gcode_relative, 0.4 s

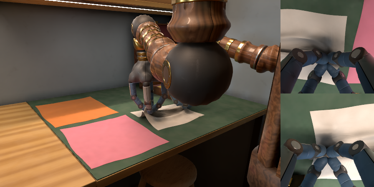R 464 -109 23, -7 5 -100, 58 82 0, 11, tips 0 -16 175, 12 -1 173, 0 14 175, -13 0 173. L 434 73 44, -3 -12 -99, -82 57 -4, 5, tips 0 13 176, 10 1 174, 1 -11 174, -11 -2 175. Base. Camera -223 471 324, 85 -46 -28, -47 -88 3

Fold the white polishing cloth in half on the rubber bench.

T1 G91 G1 X0.7 Y-0.7 Z9.0 A0.0 B0.0 C0.0 S0.0
T1 M100 (thumb) 0.0 1.5 0.8
T2 G91 G1 X0.0 Y0.0 Z0.0 A0.0 B0.0 C0.0 S0.0
T2 M100 (index) -0.9 -0.2 -0.9
